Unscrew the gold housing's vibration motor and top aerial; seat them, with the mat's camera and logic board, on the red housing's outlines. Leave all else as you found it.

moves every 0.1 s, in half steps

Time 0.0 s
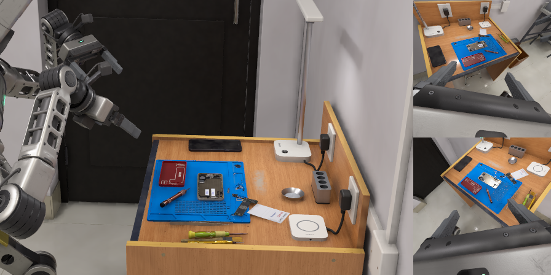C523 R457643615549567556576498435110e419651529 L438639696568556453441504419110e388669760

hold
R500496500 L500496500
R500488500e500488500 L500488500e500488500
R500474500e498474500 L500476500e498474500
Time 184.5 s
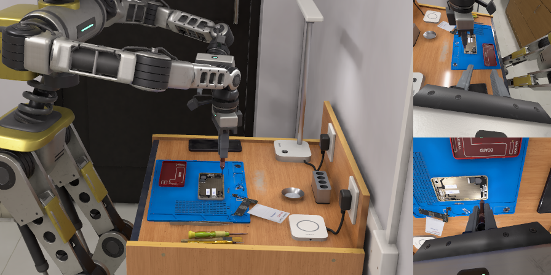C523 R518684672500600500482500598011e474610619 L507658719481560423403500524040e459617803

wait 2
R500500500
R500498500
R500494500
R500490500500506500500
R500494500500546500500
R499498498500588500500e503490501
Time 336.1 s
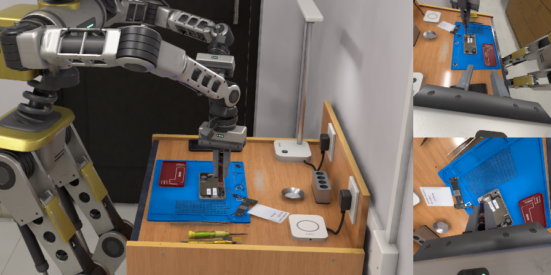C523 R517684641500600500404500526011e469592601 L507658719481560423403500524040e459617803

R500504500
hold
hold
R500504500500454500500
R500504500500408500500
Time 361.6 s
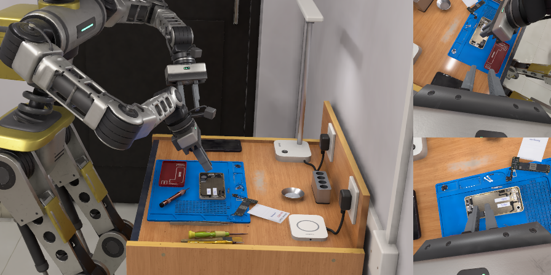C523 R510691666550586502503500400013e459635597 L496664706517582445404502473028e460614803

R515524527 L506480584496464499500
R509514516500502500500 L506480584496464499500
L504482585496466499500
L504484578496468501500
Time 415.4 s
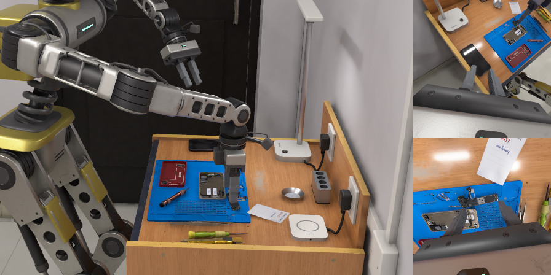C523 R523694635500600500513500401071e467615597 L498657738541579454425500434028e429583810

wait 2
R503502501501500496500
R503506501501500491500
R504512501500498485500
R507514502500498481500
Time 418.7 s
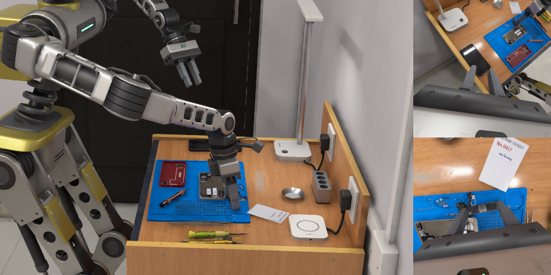C523 R525700636520598500514497401066e464617593 L498657738541579454425500434028e429583810

R500494500501500502500
R500492500499500504500
R500492500501500508500
R502492499500500513500
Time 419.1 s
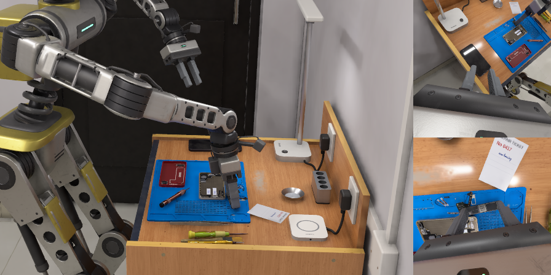C523 R525699636517599500514498401066e465616593 L498657738541579454425500434028e429583810

R502490499499500515500
R500488500499500517500
R498488501501500516500
R500490500500500515500
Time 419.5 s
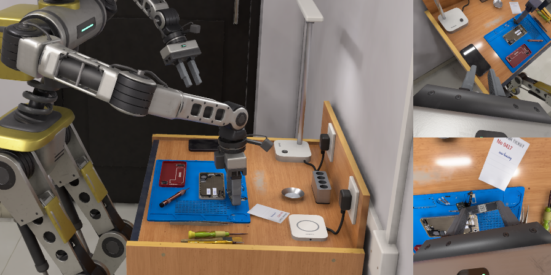C523 R525696636505600500514499401066e467616597 L498657738541579454425500434028e429583810

R501492502499498511500
hold
hold
hold
hold
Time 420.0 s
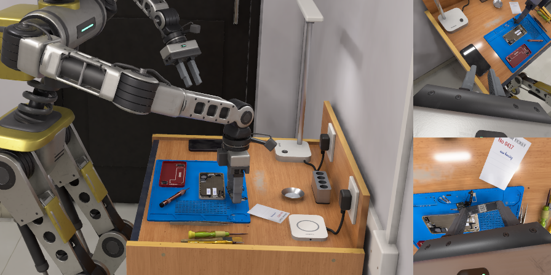C523 R525695636500600500515500401066e468616599 L498657738541579454425500434028e429583810

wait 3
R497500503500494500500
R494500506500486500500
R490500509500476500500
R487500513500470500500
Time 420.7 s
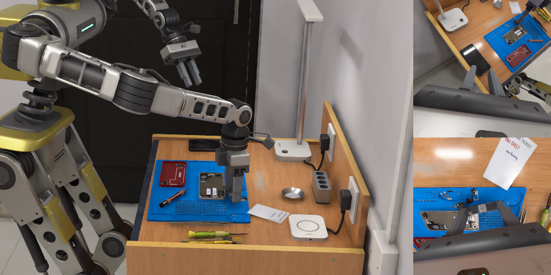C523 R524695637500600500525500403066e468616599 L498657738541579454425500434028e429583810

R485500518500462500500
R482500523500454500500
R480500523500448500500
R478500524501444502500
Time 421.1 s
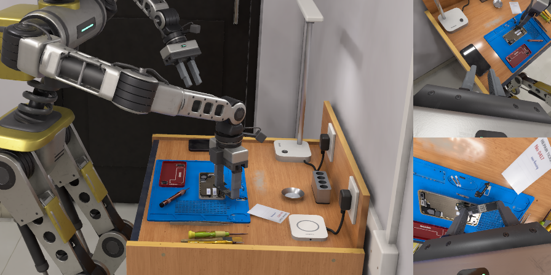C523 R520695641500600500555500417066e468615599 L498657738541579454425500434028e429583810

R477500526501442502500
R478500528500442500500e503490503
R477500526500444500500
R477500526500444500500
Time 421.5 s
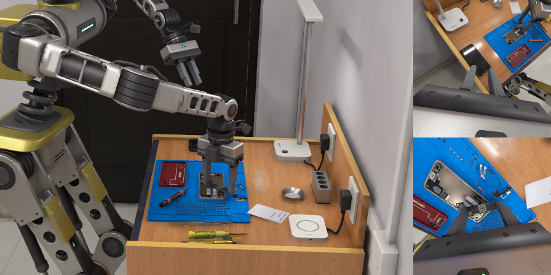C523 R516696646500600500582500443066e468614599 L498657738540579454425500434028e429583810

R477500526502444499500
R479500526500442500500
R478500524500442500500
R477500526501444502500
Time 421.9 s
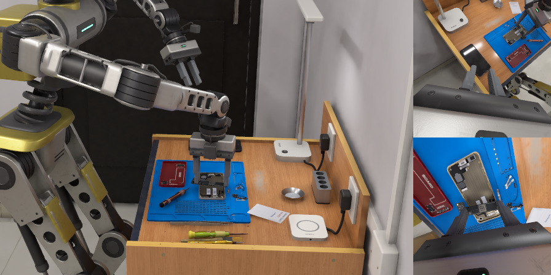C523 R510695653500600500599500488066e469614600 L498657738541579454425500434028e429583810

R476500524501444502500
R479500526500444500500
R479500526500444500500
R479500526500442500500
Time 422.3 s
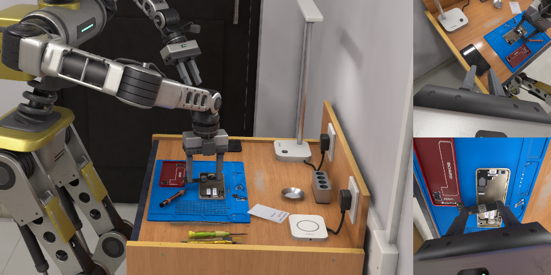C523 R505696658500600500596500529066e469613602 L498657738541579454425500434028e429583810

R478500524500442500500
R478500524500444500500
R478500524500444500500
R479500526500442500500
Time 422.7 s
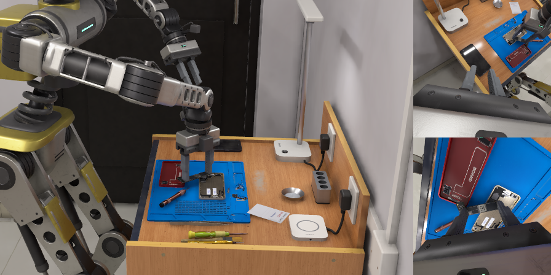C523 R501696663500600500575500566066e470613604 L498657738541579454425500434028e429583810

R480500523500442500500
R480500523500444500500
R482500523500446500500
R483502520500450500500
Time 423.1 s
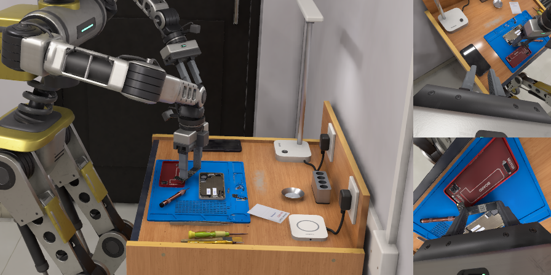C523 R497696668500600500545500589066e471612607 L498657738541579454425500434028e429583810

R486502515500456500500
R488502514501462502500
R483504520501470502500
R476508524501476502500
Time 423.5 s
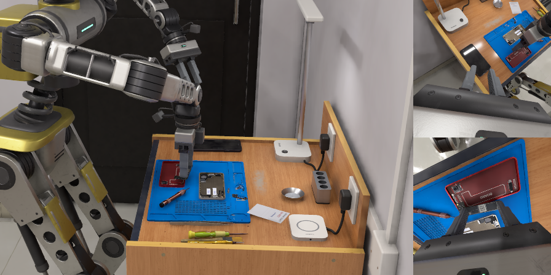C523 R493696672499600500513500599066e472613609 L498657738541579454425500434028e429583810

R476510524501482502500
R483510520499486503500
R491506511499492503500
hold
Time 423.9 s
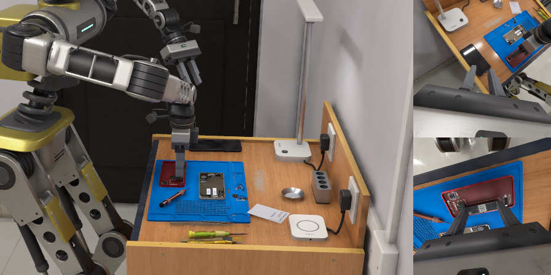C523 R490698676498600499502501600066e473614613 L498657738541579454425500434028e429583810

hold
hold
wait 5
R500504500501500497500
R500508500501498496500
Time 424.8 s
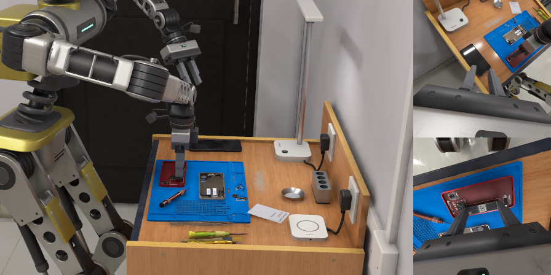C523 R490698676498600500502500600066e473614613 L498657738541579454425500434028e429583810

R500510500
R500510500499500498500
hold
hold
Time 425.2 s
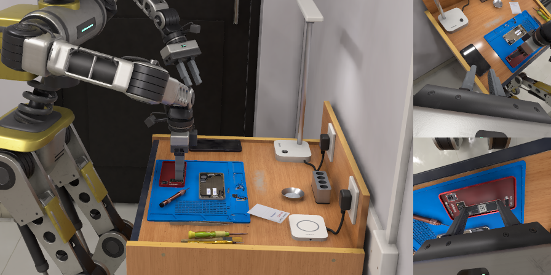C523 R490700676500600500502500600066e472615613 L498657738541579454425500434028e429583810

hold
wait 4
R500502500
hold
R498504501
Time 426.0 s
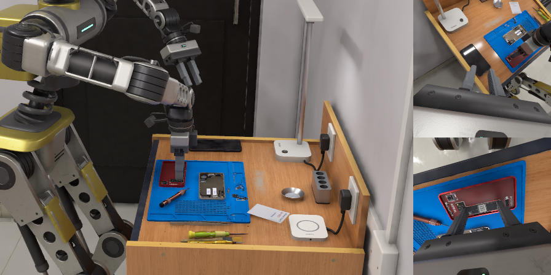C523 R490700676500600500502500600066e472615613 L498657738541579454425500434028e429583810

R500504500
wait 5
R499504498
hold
R499506498
R500508500
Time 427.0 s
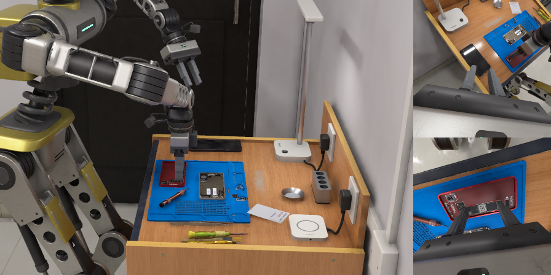C523 R490701676500600500502500600066e472615613 L498657738541579454425500434028e429583810

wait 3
R500506500500500500505
R500504500
R500502500
R500500500500500500510
R500500500500500500504
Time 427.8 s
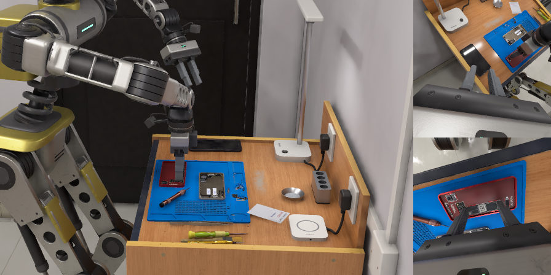C523 R490701676500600500502500600074e472615613 L498657738540579454425500434028e429583810

hold
hold
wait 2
R500494500
R500490500
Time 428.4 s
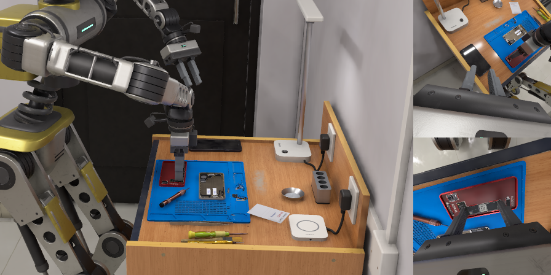C523 R490700676500600500502500600070e472615613 L498657738541579454425500434028e429583810

R502482499e503484501
R504478501e504478501
R509478501e502486499
R510482499e501490497
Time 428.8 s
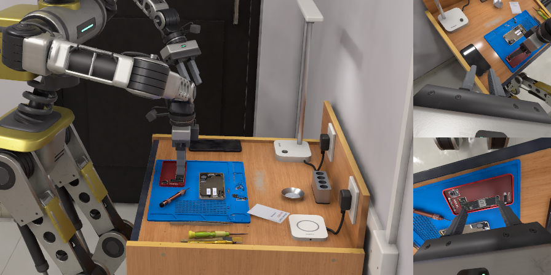C523 R491695676500600500502500600070e473612613 L498656738541579454425500434028e429583810

R508488498
hold
hold
hold
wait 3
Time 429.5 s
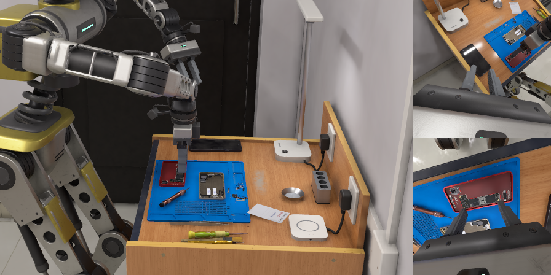C523 R491695676500600500502500600070e473611612 L498657738541579454425500434028e429583810

R500486500
R497470499
R493452492
R486442481
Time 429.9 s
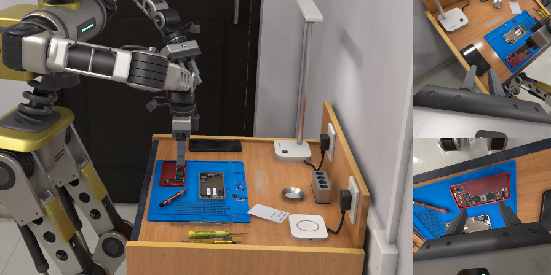C523 R490687675500600500502500600070e473607610 L498657738541579454425500434028e429583810

R473434462
R459436444
R450444428
R446452425
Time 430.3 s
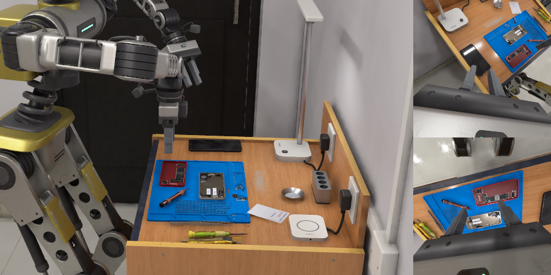C523 R481674662501600500502500600070e468598597 L498657738541579454425500434028e429583810

R451462432
R456468443
R468476458
R480484471
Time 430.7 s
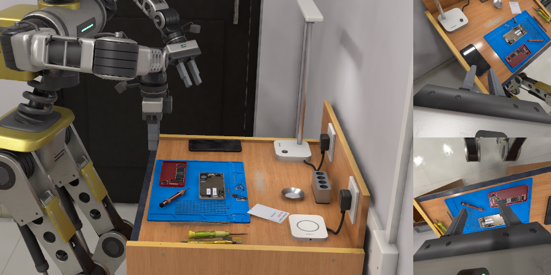C523 R473668651500600500502500600070e460593584 L498657738541579454425500434028e429583810

R489494485
R496498495
hold
hold
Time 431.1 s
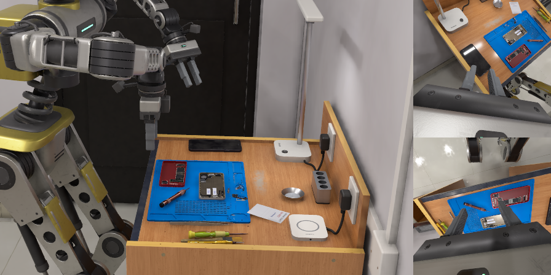C523 R472667650500600500502500600070e458592582 L498657738541579454425500434028e429583810

hold
hold
hold
hold
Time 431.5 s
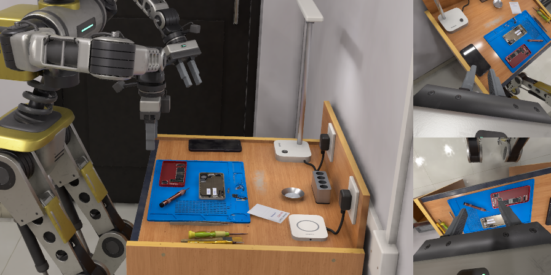C523 R472667650500600500502500600070e458592582 L498657738541579454425500434028e429583810

hold
hold
hold
hold
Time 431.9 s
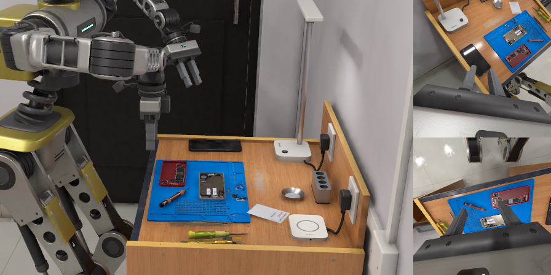C523 R472667650500600500502500600070e458592582 L498657738541579454425500434028e429583810

done
